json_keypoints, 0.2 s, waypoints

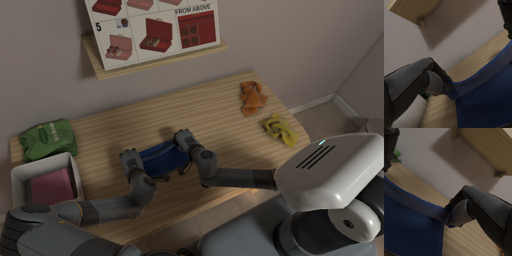R 558 -58 851, 46 3 -88, 89 1 47, 0, tips 17 37 124, 24 50 125, 6 51 126, -13 48 121. L 557 136 852, 47 1 -88, -88 -2 -47, 0, tips 15 -44 123, 24 -54 126, 6 -53 126, -13 -47 121. Base. Camera 66 227 1757, 48 -34 -81, -46 -88 10
{"right": {"points": [502.1, -61.5, 957.1, 549.1, -58.5, 846.3, 566.8, -58.4, 855.6], "thumb": [16.7, 37.0, 124.3], "index": [23.8, 50.4, 124.9], "middle": [5.6, 51.2, 126.3], "ring": [-12.6, 47.9, 121.3]}, "left": {"points": [500.7, 135.2, 957.6, 548.1, 136.1, 846.9, 565.8, 136.5, 856.3], "thumb": [15.1, -44.5, 123.2], "index": [24.0, -53.7, 125.9], "middle": [5.6, -53.3, 126.1], "ring": [-12.6, -47.1, 121.2]}, "base": [0.0, 0.0, 0.000]}

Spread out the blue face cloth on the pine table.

{"right": {"points": [486.2, -62.6, 946.0, 537.4, -59.2, 837.1, 554.7, -59.1, 847.1], "thumb": [22.5, 75.8, 103.7], "index": [21.9, 26.8, 113.3], "middle": [5.6, 37.3, 118.5], "ring": [-12.2, 48.7, 121.3]}, "left": {"points": [484.8, 134.1, 946.5, 536.5, 135.5, 837.7, 553.7, 135.8, 847.7], "thumb": [22.5, -80.2, 102.9], "index": [22.0, -28.1, 113.5], "middle": [5.6, -39.7, 118.7], "ring": [-13.1, -47.0, 121.2]}}
